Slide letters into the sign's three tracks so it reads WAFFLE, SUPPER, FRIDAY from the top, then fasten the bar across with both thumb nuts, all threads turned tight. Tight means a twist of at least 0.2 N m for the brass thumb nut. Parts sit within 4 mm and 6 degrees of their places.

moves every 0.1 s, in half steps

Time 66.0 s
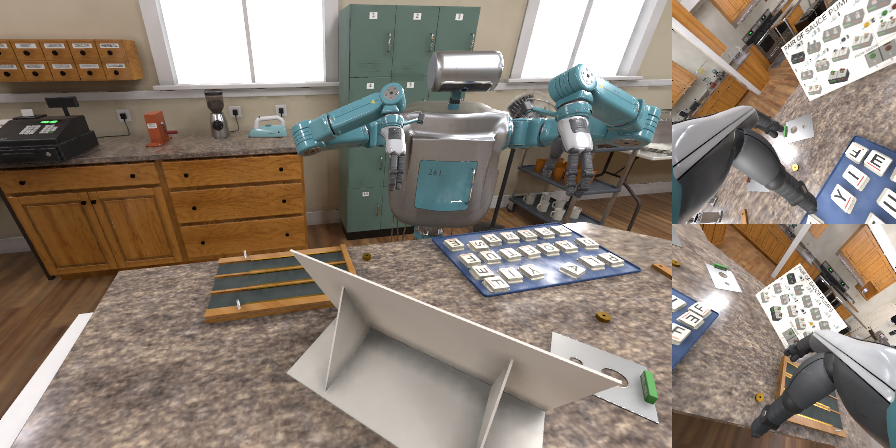C529 R541576456500600500489500401096t515488623i521606624m504606625e478557495 L627564416500600500511500599096t515512623i521394624m504394625e695543459

Lm500501500
R486500498 Lt500494501i500506501m500506500
R466500496e472492544 Lt500489501i500511501m500512500
R436500494e455494578 Lt500489501i500512501m500512500
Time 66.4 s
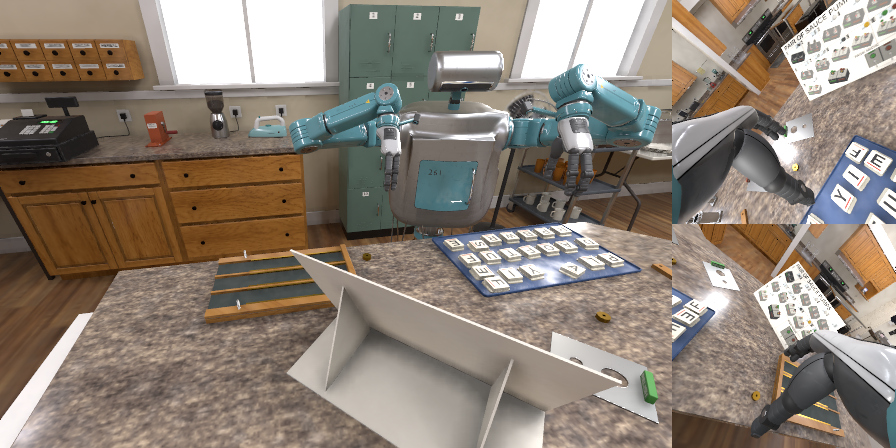C529 R536576456500600500489500401096t515488623i521606624m504606625e475557499 L627564416500600500511500599086t515504624i521404626m504403625e695543459

R408500491 Lt500488500i500512500m500512500
R392500488 Lt500488500i500511500m500512500
R389500488 Lt500488500i500510500m500512500
R404500490 Lt500494500i500502500m500502500
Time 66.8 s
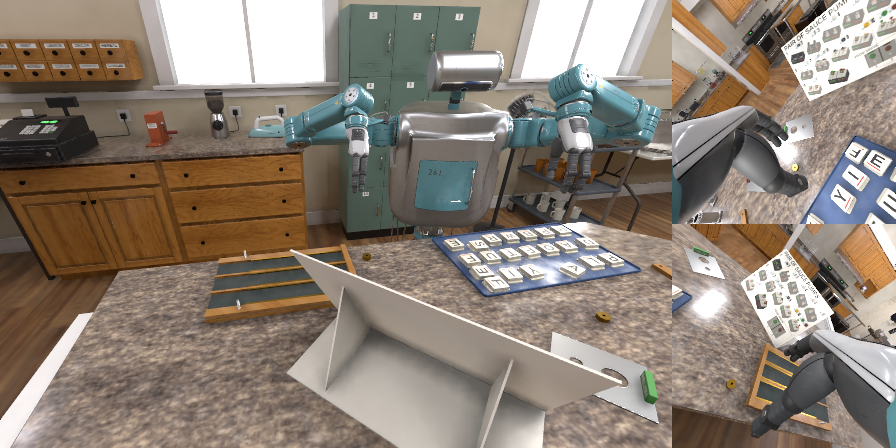C529 R516577454500600500489500401096t515488623i521606624m504606625e467558520 L627564416500600500511500599060t515491624i521416626m504416625e696543459

R428500492 Lt501481498i500511499m500506499
R458500495 Lt500498500i500503500m500503500
R482500497 Lt500490499i500508499m500507499
Lt499506500i500497500m500500501
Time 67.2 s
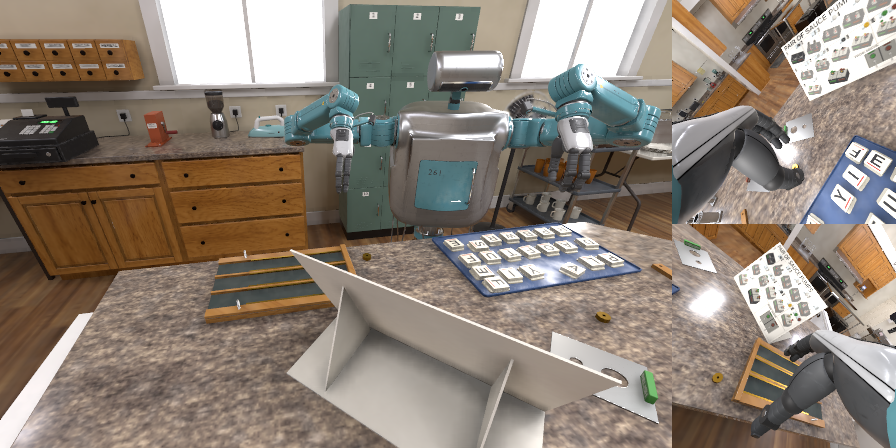C529 R505576453500600500489500401096t515488623i521606624m504606625e465559528 L627564416500600500511500599042t516480624i521424625m504422625e696543459

Lm500499500
hold
R502494500 L500494502i500499500m500499500e498502498
R502480502e503492496 L500478502e489508494
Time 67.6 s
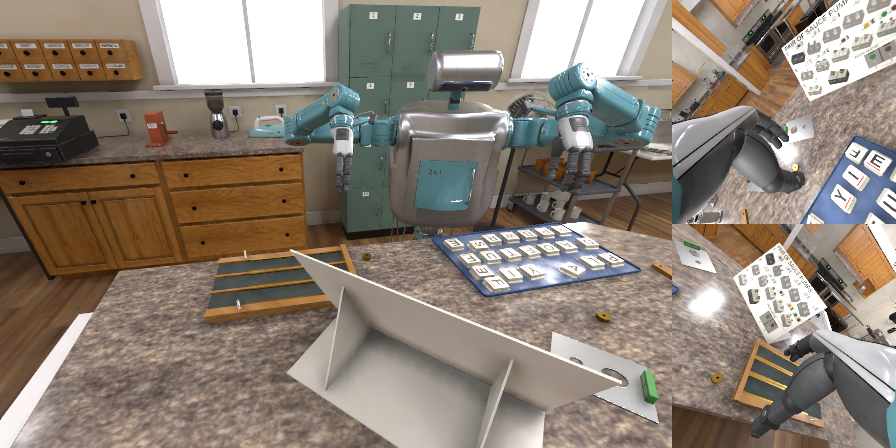C529 R505575453500600500489500401096t515488623i521606624m504606625e465558528 L627563416500600500511500599051t515486624i521420625m504420625e695543459

R502462502e503482492 L500462502e483502491
R500450502e504476488 L500450502498500500500e481492495
R500448502e506474487 L500450502e480486497
R500452498500500500500e506472489 L500454500e482480499
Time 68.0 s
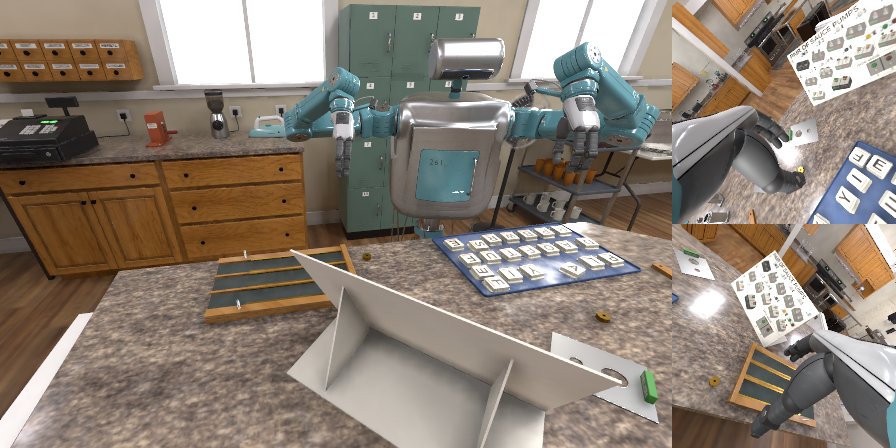C529 R506565453500600500489500401096t515488623i521606624m504606625e466554526 L627552416500600499511501599051t515486624i521420625m504420625e691541458

R500458498e505470493 L500458498e484478499
R500466500e505476495 L500466498e486484500
R500472498e505478495 L500472498e484490499
R501480496e504482499 L498482498502500500500e484498499
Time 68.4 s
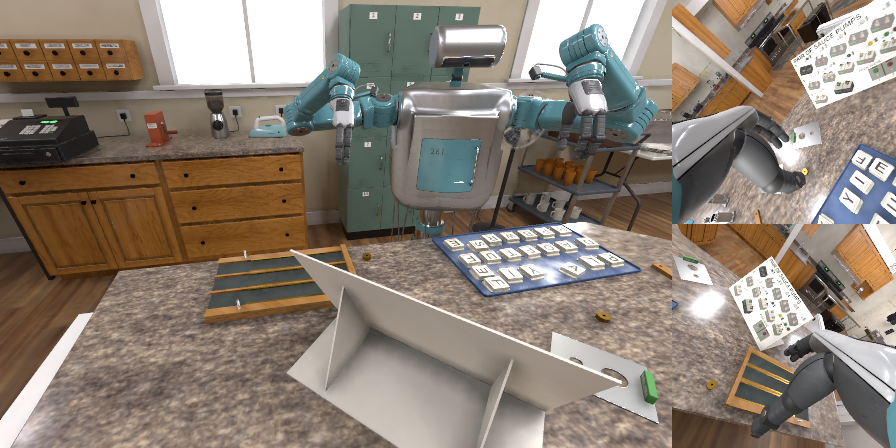C529 R505558453500600500489500401096t515488623i521606624m504606625e467548524 L627545416500600499511501599051t515486624i521420625m504420625e688538458

R500494498e502494498 Le486508498
hold
L500502498
hold
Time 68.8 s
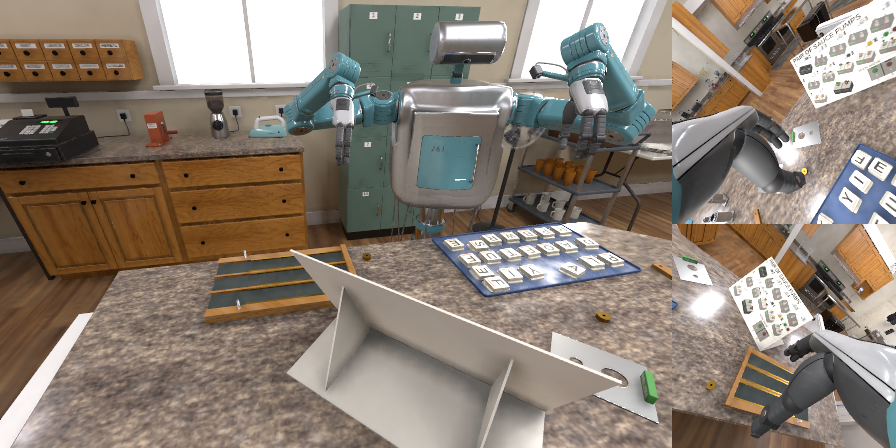C529 R505557452500600500489500401096t515488623i521606624m504606625e468547524 L627545416500600500511500599051t515486624i521420625m504420625e687539457

hold
B501498499
B503493498
B507485495
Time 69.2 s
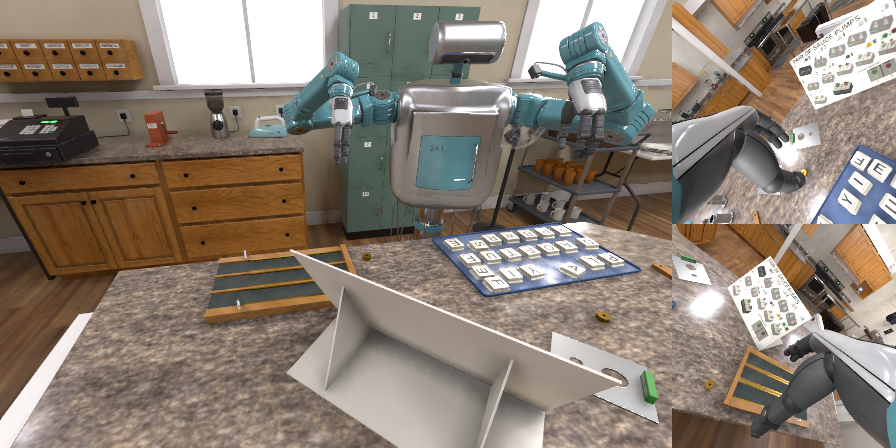C529 R504557452500600500489500401096t515488623i521606624m504606625e466547524 L625545415499600500511500599051t515486624i521420625m504420625e685539457

B511477492
B515469490
B518461488
B521455485
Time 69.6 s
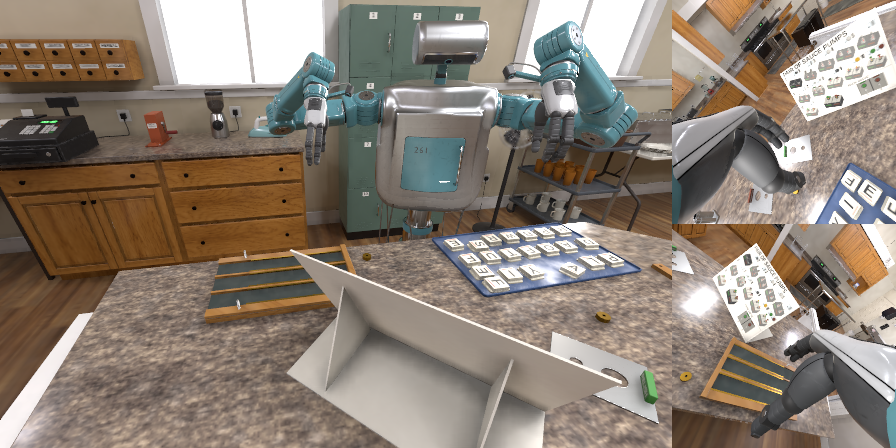C529 R488557451500600500486500401096t515488623i521606624m504606625e452547524 L608545410499600500514500599051t515486624i521420625m504420625e668539450

B523450483
B525445482
B526442482
B527440481
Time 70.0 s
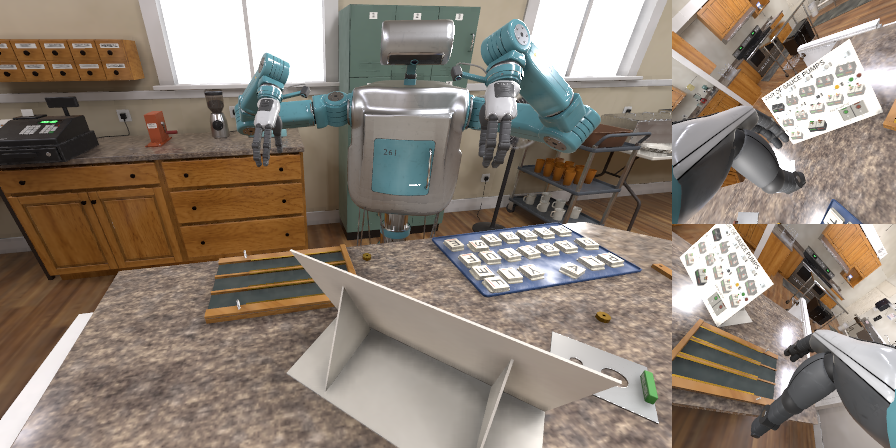C529 R457557449500600500480500402096t515488623i521606624m504606625e426547524 L575545402500600500520500598051t515486624i521420625m504420625e638539438

B528439480
B528438480
B528440480
B526442481
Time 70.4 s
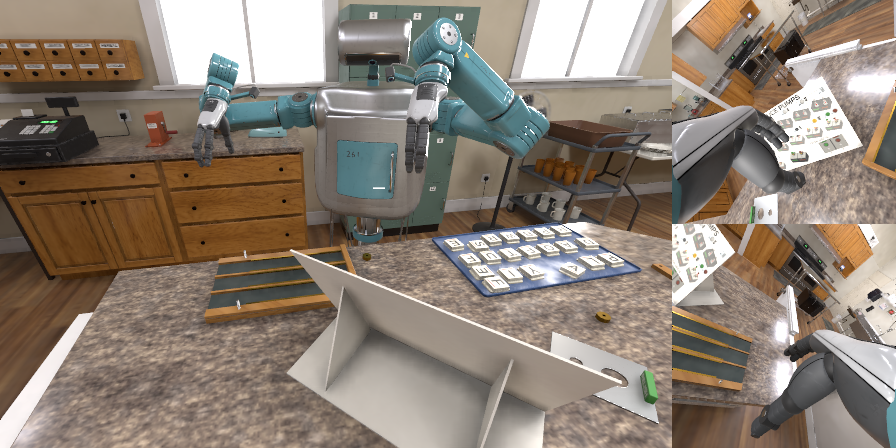C529 R418557450500600500474500404096t515488623i521606624m504606625e396547526 L532545394500600500527500596051t515486624i521420625m504420625e602539427

B525446482
B523451484
B520456486
B517462488
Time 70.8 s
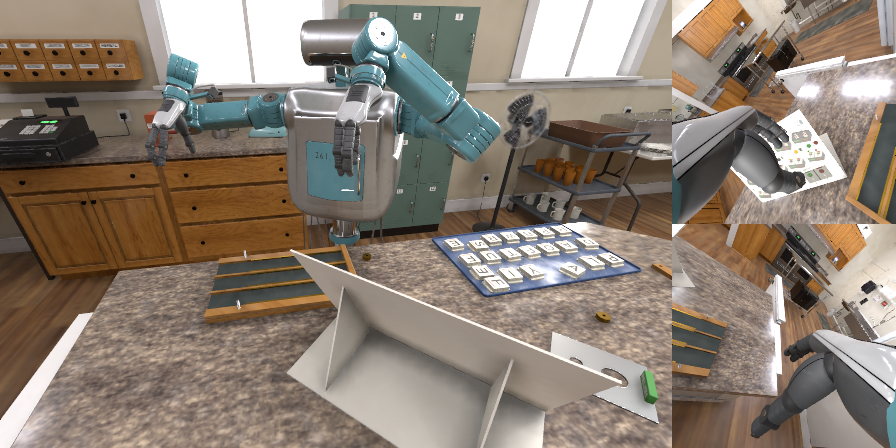C529 R391557451500600500469500405096t515488623i521606624m504606625e371547529 L503545391500600500531500595051t515486624i521420625m504420625e573539420

B514470490
B511477492
B507485495
B503494498
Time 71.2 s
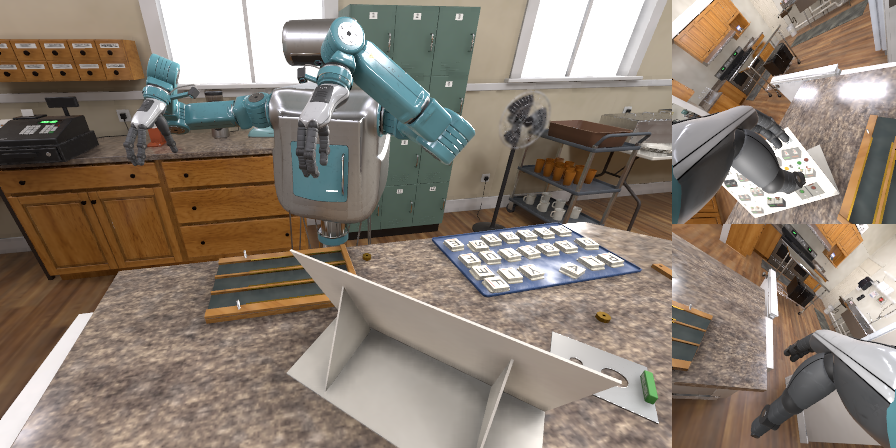C529 R380558453500600500467500406096t515488623i521606624m504606625e360547531 L490545390500600500533500594051t515486624i521420625m504420625e558539417

hold
hold
hold
hold
